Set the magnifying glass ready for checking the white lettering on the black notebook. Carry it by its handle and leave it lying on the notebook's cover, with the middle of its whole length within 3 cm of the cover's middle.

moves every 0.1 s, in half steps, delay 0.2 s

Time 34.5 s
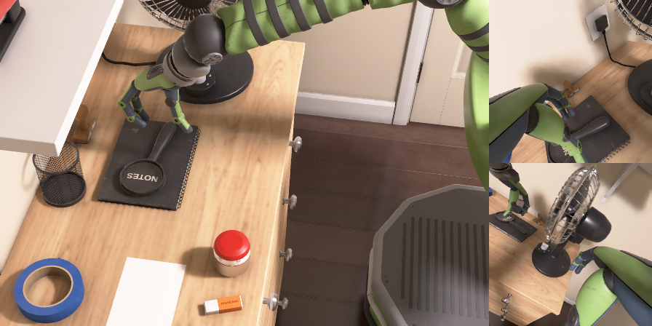C549 R538744581500600500401500515118t515472641i523610644m506610644e638663635 L467767511506600499596494472072t515502645i524415644m506415644e579684508

hold
hold
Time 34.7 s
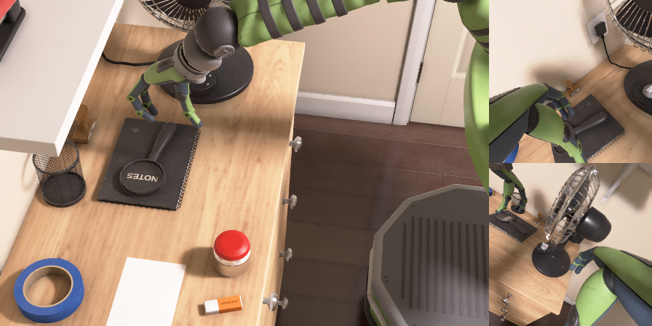C549 R538743581500600500401500515118t515472641i523610644m506610644e638663635 L471764509506600499596494472073t515502644i524414644m506414644e583681507

hold
L502496502
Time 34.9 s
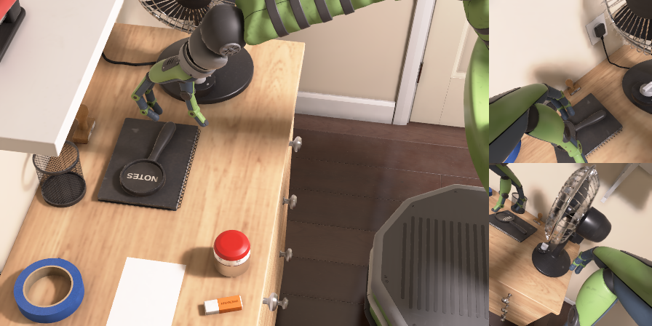C549 R538744581500600500401500515118t515472641i523610644m506610644e638663635 L472763508506600499596494472073t515502644i524414644m506414644e584680506

hold
hold
hold
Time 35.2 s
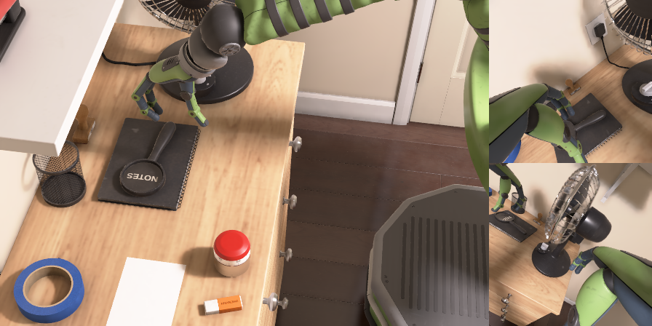C549 R538744581500600500401500515118t515472641i523610644m506610644e638663635 L472763508506600499596494472073t515502644i524414644m506414644e584680506

hold
hold
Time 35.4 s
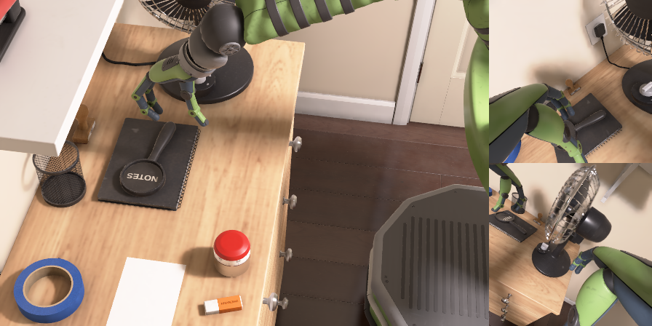C549 R538744581500600500401500515118t515472641i523610644m506610644e638663635 L472763508506600499596494472073t515502644i524414644m506414644e584680506

hold
hold
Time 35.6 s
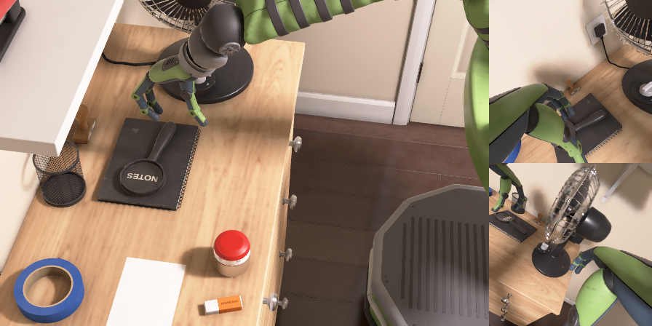C549 R538744581500600500401500515118t515472641i523610644m506610644e638663635 L472763508506600499596494472073t515502644i524414644m506414644e584680506

hold
hold
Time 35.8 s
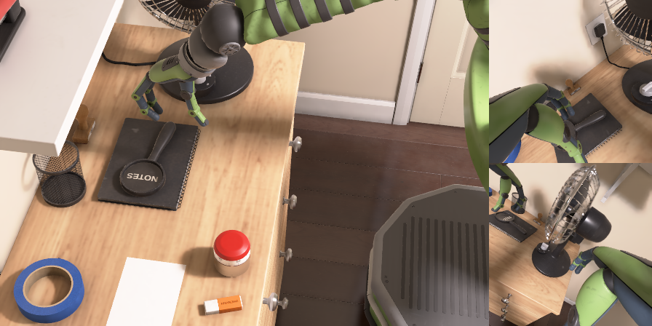C549 R538744581500600500401500515118t515472641i523610644m506610644e638663635 L472763508506600499596494472073t515502644i524414644m506414644e584680506

hold
hold
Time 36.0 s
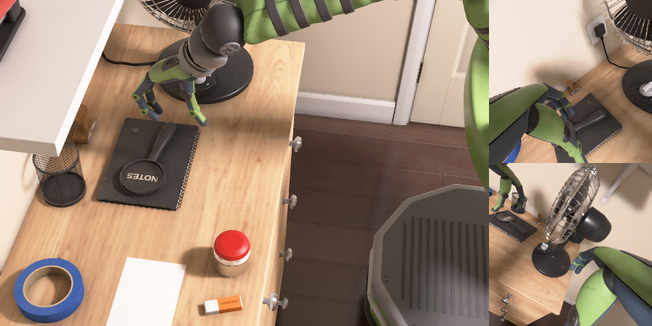C549 R538744581500600500401500515118t515472641i523610644m506610644e638663635 L472763508506600499596494472073t515502644i524414644m506414644e584680506

done
